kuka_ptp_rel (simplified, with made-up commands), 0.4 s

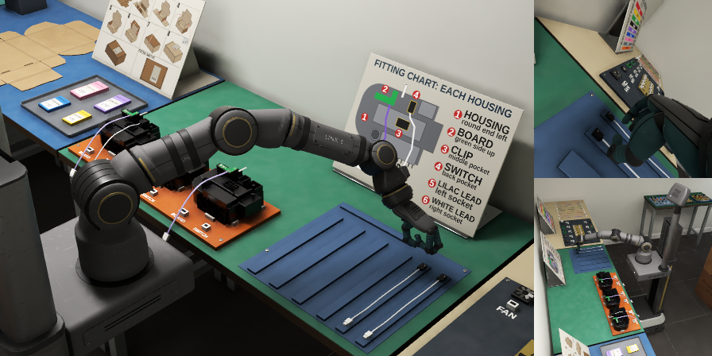R joints 14 68 -25 51 -20 48 80, 568 -352 59, 0 -7 -100, 2 -100 7, 11, tips 14 22 91, 14 57 92, 6 36 62. Torso joints 551. Base. Camera -541 -1069 1079, 57 61 -55, 72 -69 -1

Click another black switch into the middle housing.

PTP_REL {A1 -0.16, A2 1.07, A3 -0.19, A4 0.03, A5 -0.05, A6 -0.68, A7 0.76}
